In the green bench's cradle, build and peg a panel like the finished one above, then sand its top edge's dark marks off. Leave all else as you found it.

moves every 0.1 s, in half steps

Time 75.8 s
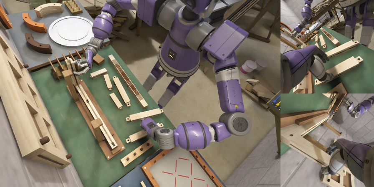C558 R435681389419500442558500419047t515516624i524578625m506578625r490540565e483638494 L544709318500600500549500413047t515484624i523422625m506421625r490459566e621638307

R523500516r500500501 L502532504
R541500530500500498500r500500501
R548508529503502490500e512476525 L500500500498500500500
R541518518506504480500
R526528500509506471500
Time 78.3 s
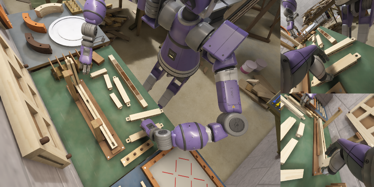C558 R449693403479598492506493400046t515516624i524577625m506577625r490540566e475612493 L544713319500600500545500411047t515484624i523422625m506421625r490459566e620640308

R500456582509520471500
R497462570509516473500
R499472552508512479500
R497486528505506486500
R499496510
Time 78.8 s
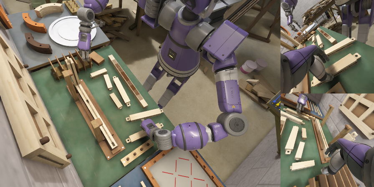C558 R450684420500600500492500400046t515516624i524577625m506577625r490540566e484611504 L544713319500600500545500411047t515484624i523422625m506421625r490459566e620640308

hold
hold
L498524500
L498548498502500498500
L500556500
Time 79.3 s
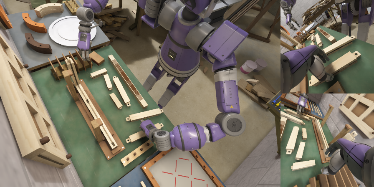C558 R450684420500600500492500400046t515516624i524577625m506577625r490540566e484611503 L544718318500600500545500411047t515484624i523422625m506421625r490459566e618642309

L500550500500500500500
L500530500
hold
hold
Lt500497500i500503500m500503500
Lt500495500i500505500m500505500
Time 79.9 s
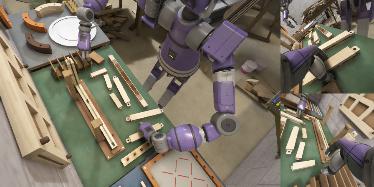C558 R450684420500600500492500400046t515516624i524577625m506577625r490540566e484611503 L544725318500600500545500411047t515484624i523423625m506422625r490459566e616646310

Lt500495500m500505500
Lt500496500i500505500m500505500
Lt500496500i500505500m500505500
Li500505500m500505500
Lt500497500i500499500m500505500
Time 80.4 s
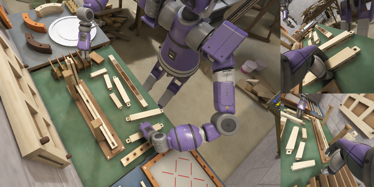C558 R450684420500600500492500400046t515516624i524577625m506577625r490540566e484611503 L544725318500600500545500411033t515478624i523430625m506430626r490459566e616646310

Lt500501500m500506500
Lt502484496i499508498m500508497r500500498
Lt503466488i498518495m499515493r500500497
Lt506454479i498524492m499520490
Lt505456480m499521490r500500497
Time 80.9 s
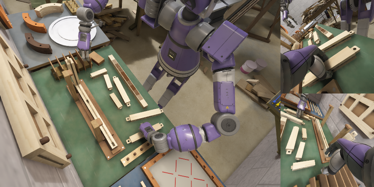C558 R450684420500600500492500400046t515516624i524577625m506577625r490540566e484611503 L544725318500600500545500411028t515475623i523432625m506432625r490459564e616646310

Li498523492m499522490r500500497
hold
Lr500500497
L500496500
L500474500
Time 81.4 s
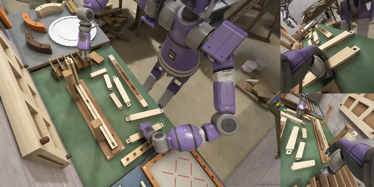C558 R450684420500600500492500400046t515516624i524577625m506577625r490540566e484611503 L544724318500600500545500411027t515475624i524432625m506433625r490459559e616645310

L498450500498500504500r500499497
L496438496491496515500
L495438493484492525500
L491442493481490528500r500499499e553462497
L484450495481490528500
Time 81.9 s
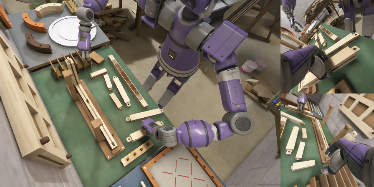C558 R450684420500600500492500400046t515516624i524577625m506577625r490540566e484611503 L542709317485598489550498413027t515475624i524432625m505433625r490458557e627637308

L478454500479490528500
L473454508477492528500
L470454515477492528500
L466454519479494528500
L462454525477496528500
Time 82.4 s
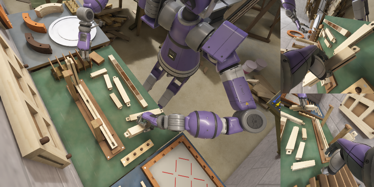C558 R450684420500600500492500400046t515516624i524577625m506577625r490540566e484611503 L534697318463587468557495418027t515475624i524432625m506433625r490458556e634633309

L458456524477496528500
L456460520479498528500
L454462516477498530500
L455468506477500530500
L458472496479500530500
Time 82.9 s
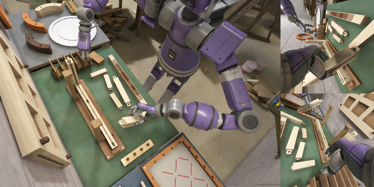C558 R450684420500600500492500400046t515516624i524577625m506577625r490540566e484611503 L521685322443566451561494421027t515475624i524432625m506433625r490458556e633638311

L457476484479502530500
L460482476479502530500
L461486466479502530500
L464490456479504532500
L464492452481504530500
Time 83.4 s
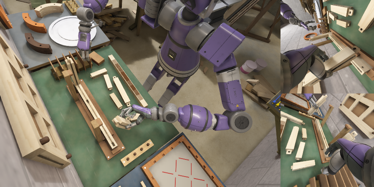C558 R450684420500600500492500400046t515516624i524577625m506577625r490540566e484611503 L510679314427537443560496420027t515475624i524432625m506432625r490458556e631646315

L465496448481504530500
L467500447483504531500
L473506449483502529500
L476512454485502527500
L481516464488502521500
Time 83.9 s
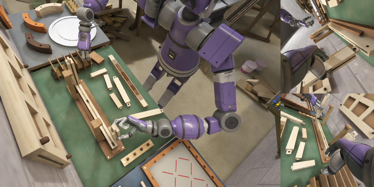C558 R450684420500600500492500400046t515516624i524577625m506577625r490540566e484611503 L501679301419507442558500419027t515475624i524432625m506432625r490458556e625655318

L490510481493500513500
hold
hold
hold
Lt504457480i497524491r500499499
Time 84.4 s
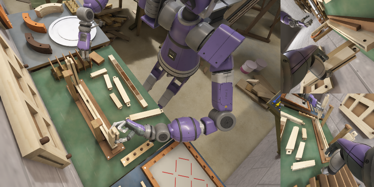C558 R450684420500600500492500400046t515516624i524577625m506577625r490540566e484611503 L500680298419500442558501419027t515475624i524432625m506432625r490458556e623657320

hold
hold
L502508500496504500500
L502516500494506497500
L502520500
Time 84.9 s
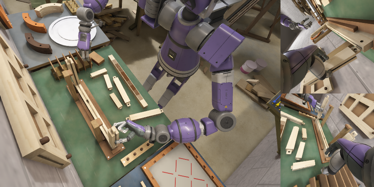C558 R450684420500600500492500400046t515516624i524577625m506577625r490540566e484611503 L500682298417500444556498417027t514475624i524433625m506432625r490457555e623657319

L500520500500502500500
L500520500
L500524500
hold
Lt509458480m500523489
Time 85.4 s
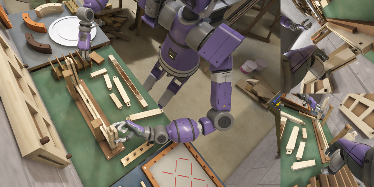C558 R450684420500600500492500400046t515516624i524577625m506577625r490540566e484611503 L499684299417498445555499417027t511474623i524433625m505432625r490457555e621658320

hold
hold
R498498498 L507526495
L507534495t511458480
L507540495t509457480i497522492
L509546493
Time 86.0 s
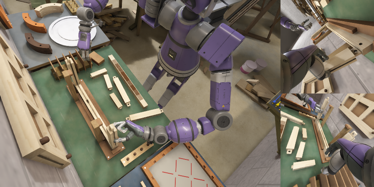C558 R450684420500600500492500400046t515516624i524577625m506577625r490540566e484611503 L499685300416496445555500416026t508473623i524433625m504431626r490457555e620659320

L511552491
L513554489
L513550487
L513548485
hold
hold
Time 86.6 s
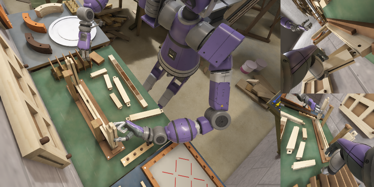C558 R450685421500600500492500400046t515516624i524577625m506577625r490540566e484611503 L499686300416495446554501416025t502471622i523432625m503429626r490457555e619660321

L513534487
L513522487
L513512487
L511502489
L507494493
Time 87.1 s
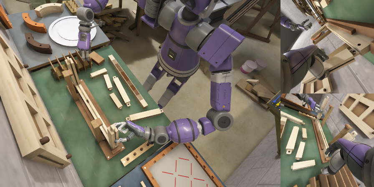C558 R450684420500600500492500400046t515516624i524577625m506577625r490540566e484611503 L500685299417498445555500417026t507473623i524432625m504430625r490457555e622659320

L504488496
L502490498
L500492500t510459481m500523490
hold
hold
